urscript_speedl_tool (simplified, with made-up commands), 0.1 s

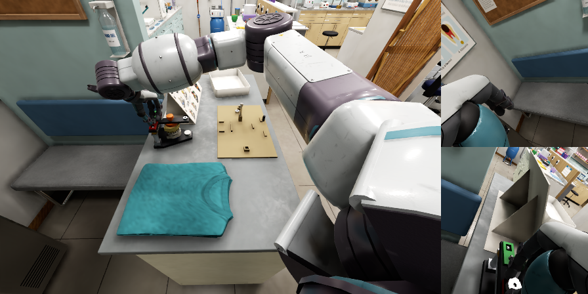R -295 431 591, 0 100 1, 29 -1 96, 14, tips 21 42 153, 34 75 155, 8 77 154. L -564 106 208, 0 100 0, 73 1 -68, 119, tips 22 14 152, 30 -130 154, 6 -130 154. Base. Head -47 45. Camera 572, 0 71 70, 100 0 0

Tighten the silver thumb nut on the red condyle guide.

right: speedl(in_tool([0.000, 0.000, 0.000, 0.00, 0.00, 0.00]), a=5)
right: rq_move(255)
right: set_thumb([-0.018, -0.073, 0.022])
right: set_index([0.010, 0.041, 0.013])
right: set_middle([0.003, 0.034, 0.009])
left: speedl(in_tool([0.000, 0.000, 0.000, 0.00, 0.00, 0.00]), a=5)
left: rq_move(0)
left: set_thumb([0.000, 0.000, 0.000])
left: set_index([0.000, 0.000, 0.000])
left: set_middle([0.000, 0.000, 0.000])
set_base([0.000, 0.000, 0.00])
set_head([0.00, 0.00])
